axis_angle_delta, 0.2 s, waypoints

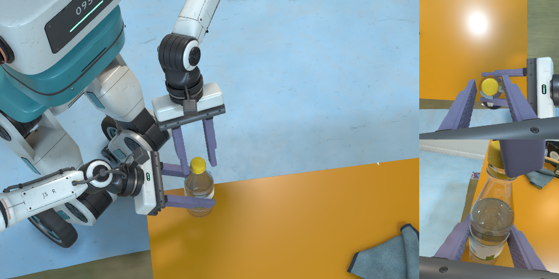R 503 -67 91, 61 62 -50, 71 -70 0, 57. L 494 -79 223, 33 -23 -92, -57 -82 1, 46. Camera 902 -580 1473, -30 39 -87, 80 60 0

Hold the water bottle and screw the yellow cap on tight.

right position: 0.0 0.0 0.0; rotation: 0.18 0.98 0.09 0.2; gripper: 5.3
left position: 0.0 0.0 -0.1; rotation: 0.28 0.51 0.82 13.6
